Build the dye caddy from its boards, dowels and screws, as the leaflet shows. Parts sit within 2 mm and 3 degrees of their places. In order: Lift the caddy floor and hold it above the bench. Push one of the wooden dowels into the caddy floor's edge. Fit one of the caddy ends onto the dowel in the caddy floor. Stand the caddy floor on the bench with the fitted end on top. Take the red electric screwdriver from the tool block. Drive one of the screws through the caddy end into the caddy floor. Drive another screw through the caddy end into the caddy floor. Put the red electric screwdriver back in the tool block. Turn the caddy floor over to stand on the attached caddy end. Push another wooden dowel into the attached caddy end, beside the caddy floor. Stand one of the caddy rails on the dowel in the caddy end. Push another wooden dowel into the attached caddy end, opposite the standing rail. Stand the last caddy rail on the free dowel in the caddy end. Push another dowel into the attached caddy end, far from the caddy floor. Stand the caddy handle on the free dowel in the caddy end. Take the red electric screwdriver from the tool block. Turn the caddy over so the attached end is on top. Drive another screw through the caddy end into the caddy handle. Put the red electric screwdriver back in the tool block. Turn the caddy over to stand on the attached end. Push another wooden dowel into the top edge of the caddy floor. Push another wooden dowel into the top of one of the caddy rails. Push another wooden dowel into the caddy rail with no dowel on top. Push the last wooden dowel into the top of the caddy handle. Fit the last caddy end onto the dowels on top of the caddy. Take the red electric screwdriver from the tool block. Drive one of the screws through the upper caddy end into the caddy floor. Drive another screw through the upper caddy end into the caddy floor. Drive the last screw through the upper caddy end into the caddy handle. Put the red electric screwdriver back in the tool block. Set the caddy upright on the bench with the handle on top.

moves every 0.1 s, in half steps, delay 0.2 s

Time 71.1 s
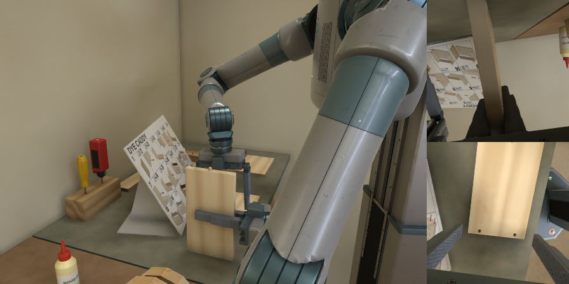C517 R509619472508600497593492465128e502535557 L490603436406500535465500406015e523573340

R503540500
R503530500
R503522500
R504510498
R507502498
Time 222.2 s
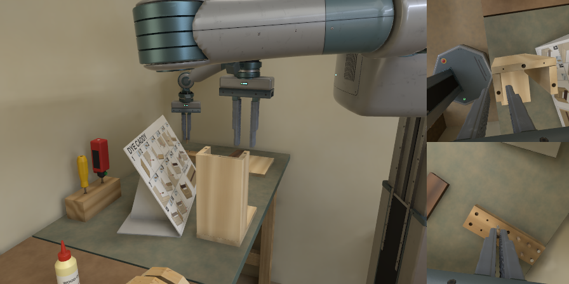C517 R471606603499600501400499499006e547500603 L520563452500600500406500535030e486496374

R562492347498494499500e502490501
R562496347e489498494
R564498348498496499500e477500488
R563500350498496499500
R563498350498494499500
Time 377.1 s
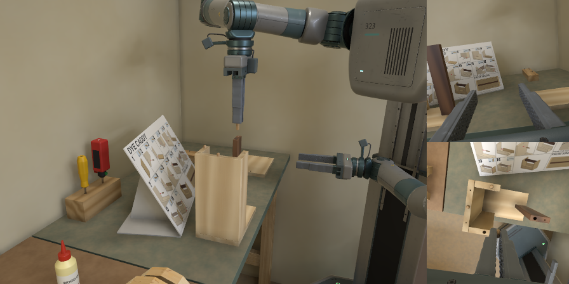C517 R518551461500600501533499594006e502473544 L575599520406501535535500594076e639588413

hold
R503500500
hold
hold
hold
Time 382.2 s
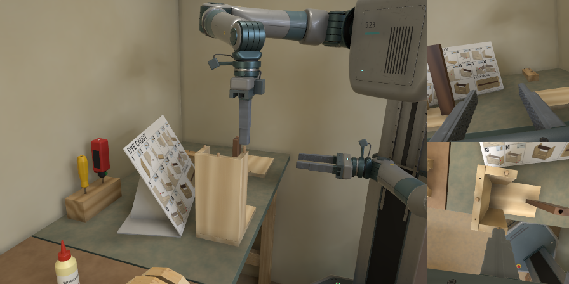C517 R521564455500600500535500594000e502481536 L575599520406501535535500594076e639588413

R503536500
R502540501e500520493
R502538501
R502534501
hold
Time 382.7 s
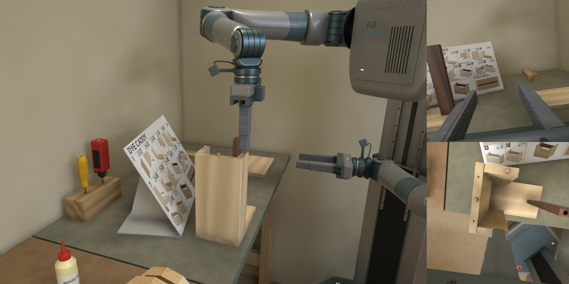C517 R521568455500600499535501594000e502484536 L576599520406501535535500594076e639587413

hold
R502520501
R503502500
R503478500500502500500
R504450498498502499500
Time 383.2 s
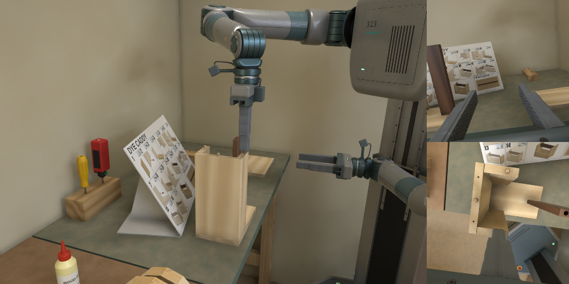C517 R521568455500600499535501594000e502483536 L576599520406501535535500594076e639587413

R506422499497502500500
R506412505
R501422516e502456524
R490440533500498500500e502462534
R474468561500494500500
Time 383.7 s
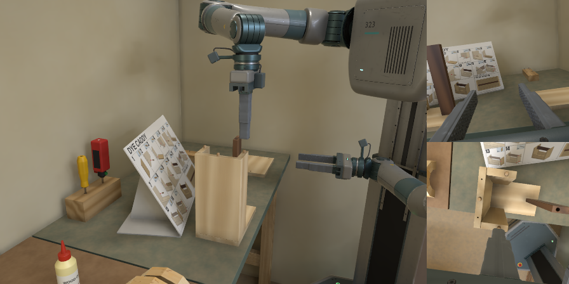C517 R521557454500600499536501593000e502477537 L575599520406501535535500594076e639587413

R462492591500492500500
R453518620500490500500
R448532636501490498517
R446542642503490500500e512528641
R445548644503492500500e521530636
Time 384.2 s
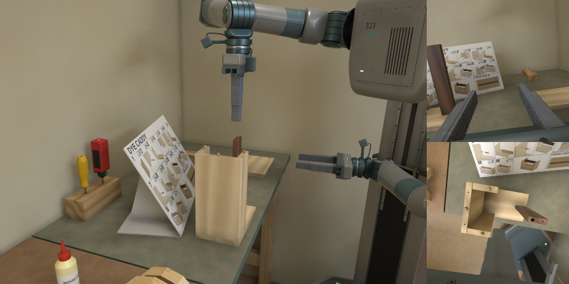C517 R515551469500600498532502595000e502474554 L575599520406501535535500594076e639588413

R445548641502492501500e529528634
R445548641502492501500e536534632
R445544641502492501500e542530624
R446544642502492501500e549528619
R445544641502494501500e553524612
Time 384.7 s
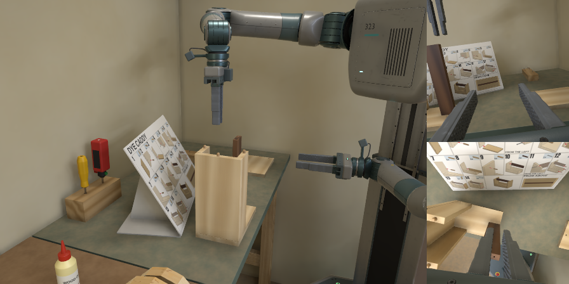C517 R502561500501600498526501597017e507481585 L575599520406501535535500594076e639588413

R445542641502494501500e557524605
R443542642502494501500e558520593
R443540642502492501500e557520585
R443540642502492501500e556516575
R445540644502492501500e554516565
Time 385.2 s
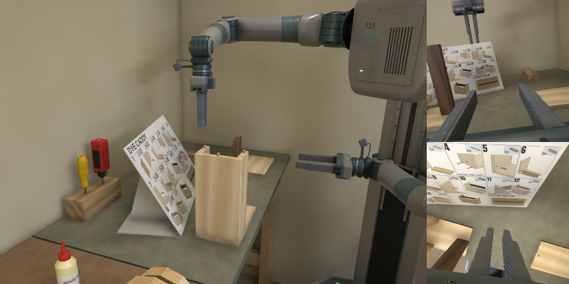C517 R489571532501600499521501598017e519486610 L575599520406501535535500594076e639588413

R445542644502494501500e548514556
R445542641502494501500e542512547
R445542641502494501500e534510535
R445544641502492501500
R445546641502492501500
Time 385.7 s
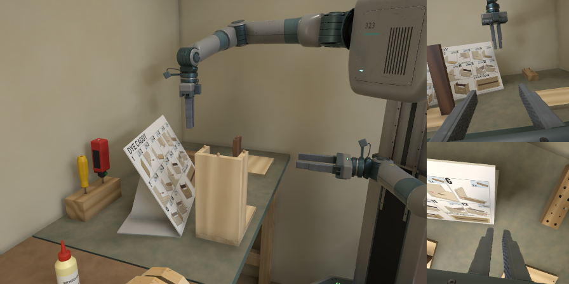C517 R476581563501600499515501599017e531489624 L575599520406501535535500594076e639588413

R445548641500492503500
R444552638500492503500
R445556636502492501500
R447566630503490502500
R451574623503490502500e463538460
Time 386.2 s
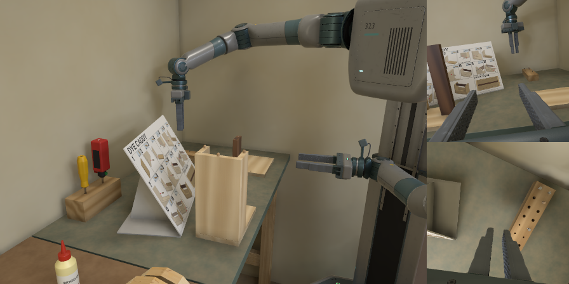C517 R464592595501600499509501600017e535493629 L575599520406501535535500594076e639588413

R459582602503490502500e460546450
R468582579e459554444
R481568546500496503500
R490550523500498503500
R498526506
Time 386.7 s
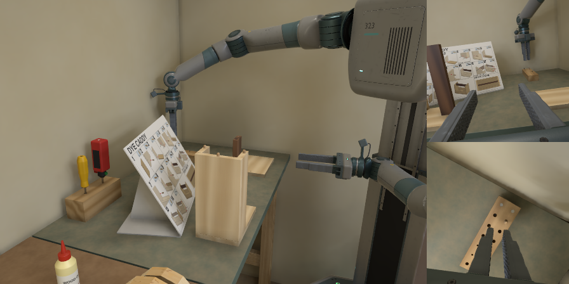C517 R453609620501600500502500600017e528501621 L575599520406501535535500594076e639588413

hold
hold
hold
hold
hold
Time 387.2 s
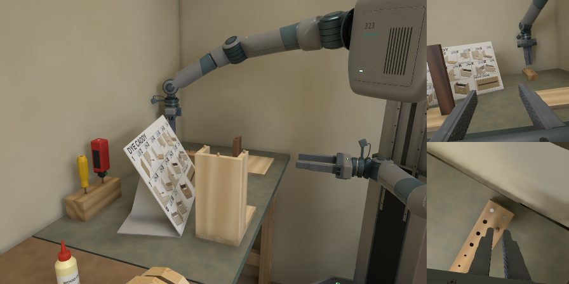C517 R452616624500600499501501600017e526506617 L575599520406501535535500594076e639588413

hold
R504496495
R504494495
hold
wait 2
R503506500
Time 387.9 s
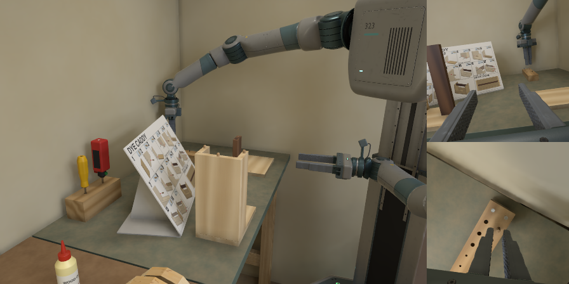C517 R452616623500600500501500600017e526506617 L575599520406501535535500594076e639588413

R503518500
R504526498
R503530500
R503526500
R503520500
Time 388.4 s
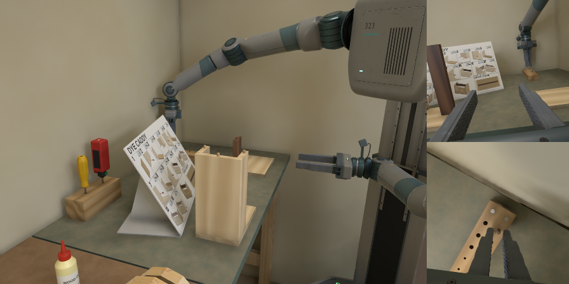C517 R452619623500600500502500600017e526508615 L575599520406501535535500594076e639588413

R504510498
hold
hold
R503496500502500501483
hold
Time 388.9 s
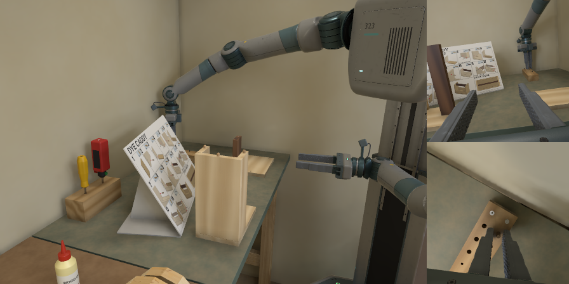C517 R452623623500600500501500600017e525511613 L575599520406501535535500594076e639588413

hold
R503496500500500500500
hold
hold
hold
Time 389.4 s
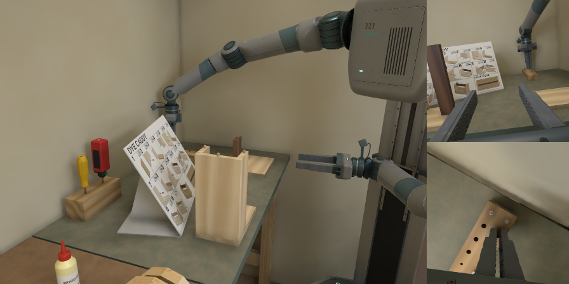C517 R452623623500600500501500600006e525511613 L575599520406501535535500594076e639588413

hold
R504482498
R504462498
R504432498
R506410492500498500500
R513396480500492500500e523436542
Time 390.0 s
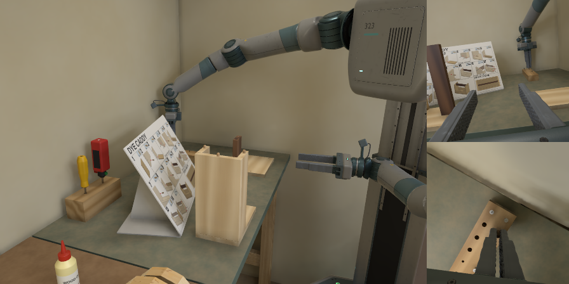C517 R452620623500600500501500600006e525510615 L575599520406501535535500594076e639588413

R524396458498484499500e529438544
R540400427498474499500e537442548
R551406401498466499500
R563414380500462500500
R568424369500464497500
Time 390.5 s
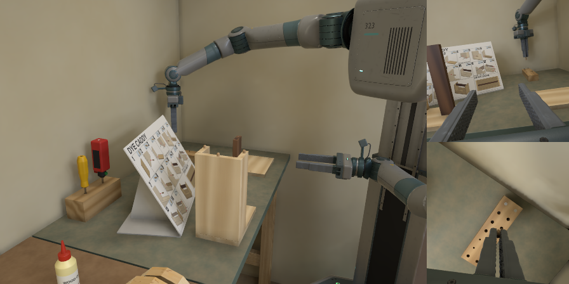C517 R456599615500600500491500600006e532496625 L575599520406501535535500594076e639588413

R570434363500466497500
R570440360500466497500
R571444358498468499500
R572444357498468499500e479486484
R573448355498470499500e469484472
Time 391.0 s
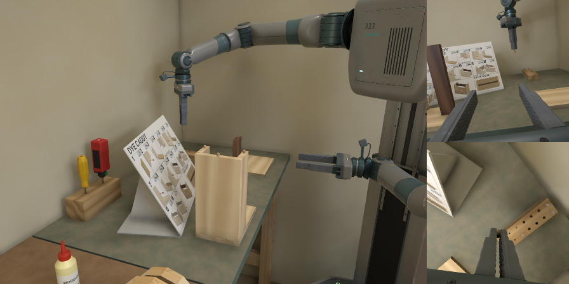C517 R470583586499600501464499593006e538491631 L575599520406501535535500594076e639588413

R573448355500468497500e459484462
R573452355500470497500e453486452
R573450355500470497500e446482442
R572450357498470499500
R572448357498470499500
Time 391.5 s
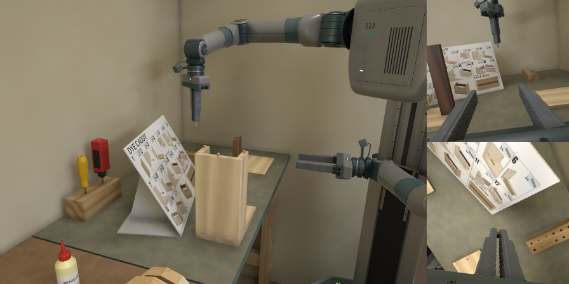C517 R485572555499600501444499583006e532488626 L575599520406501535535500594076e639588413

R572448357498470499500
R572446357500468497500e433472400
R573446360500468497500e435464389
R570444360498466499500
R571444361498464499500
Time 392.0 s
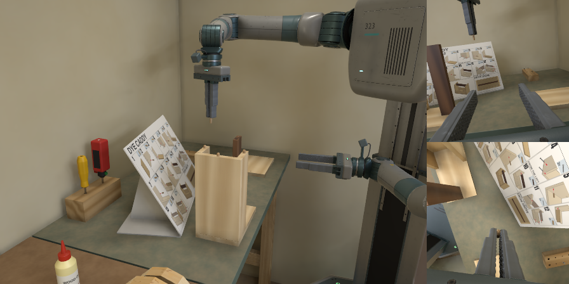C517 R500561524500600500426499567006e518483608 L575599520406501535535500594076e639588413

R570450363500462500500
R564466378500462500500
R554484398500466500500e470484393
R538502429498474499500e482494424
R524512455498484499500
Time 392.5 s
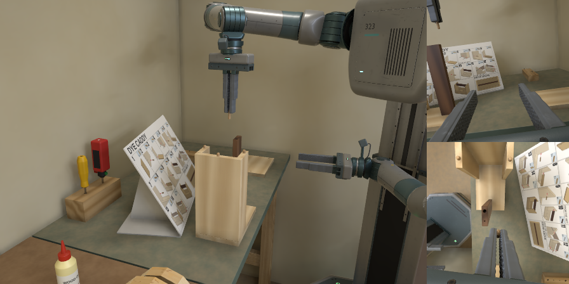C517 R514551495500600501410499544006e506476580 L575599520406501535535500594076e639589413

R513512480498492499500
hold
hold
hold
hold
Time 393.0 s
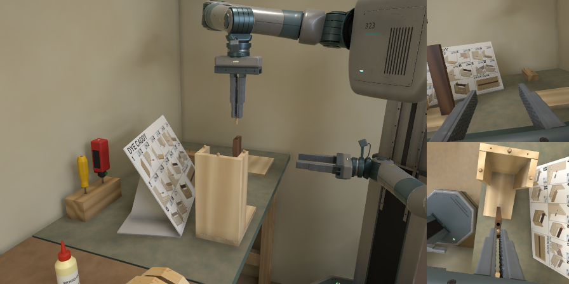C517 R518553487500600500406500535006e504475570 L575599520406501535535500594076e639588413

hold
R503500500
hold
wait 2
R503512500499500502500
R502526501496500502500
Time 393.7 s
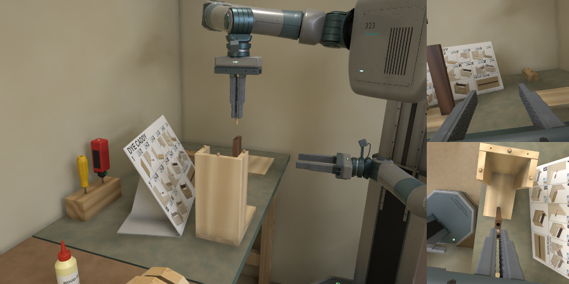C517 R518553487500600500406500535006e504475570 L575599520406501535535500594076e639588413

R502536501496500502500
R502538501
R503536500
R503534500499500502500
R503528500
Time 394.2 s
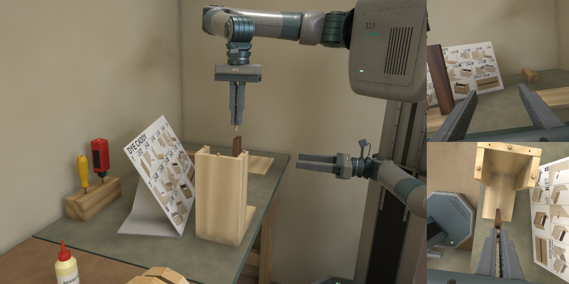C517 R518559487500600498406500535006e503479571 L575599520406501535535500594076e639588413

R503522500
R504518501
R504514498
hold
R503506500
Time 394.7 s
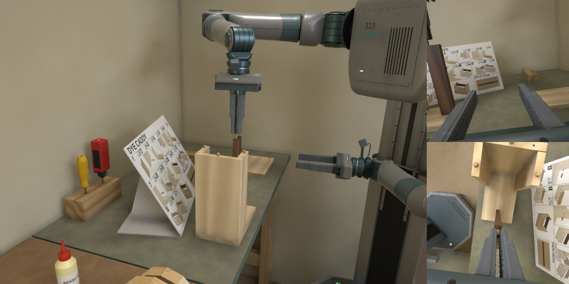C517 R518565487499600497406500535006e503483571 L575599520406501535535500594076e639588413

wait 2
R503512500
R503518500
R503514500
R503506500500500500511
R503504500
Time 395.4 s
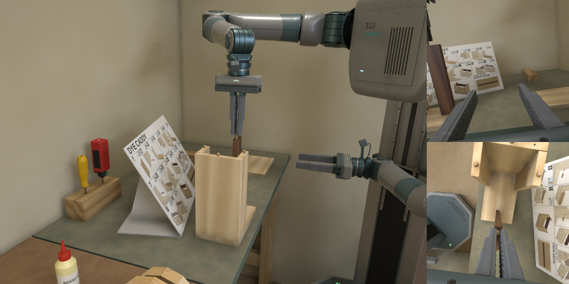C517 R518566487499600497406500535006e503484571 L575599520406501535535500594076e639588413

R501496498
R503484500503500500500
R504476501
R506472499503500500500
R504474498503500500500
